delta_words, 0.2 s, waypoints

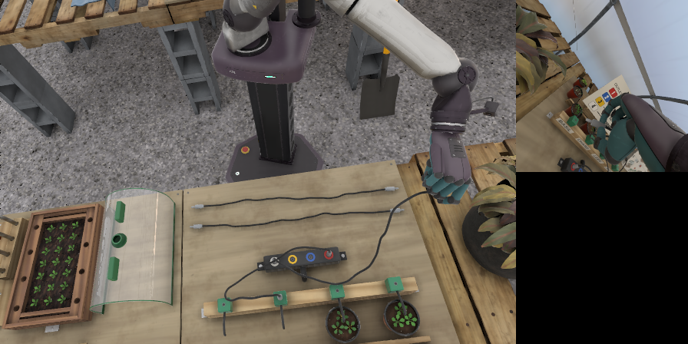R 287 665 293, -32 90 -30, 19 -25 -95, 0, tips 18 35 106, 20 55 108, 7 45 62, -11 43 56, -22 42 51. Base. Camera 958, -10 87 49, 99 11 0

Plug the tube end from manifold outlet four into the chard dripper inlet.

R left 41 up 51 near 33 tipnear 2 ccw 3 tipleft 9 close 1t502509495i501492495m500500500r500500500l501499500 B500500500
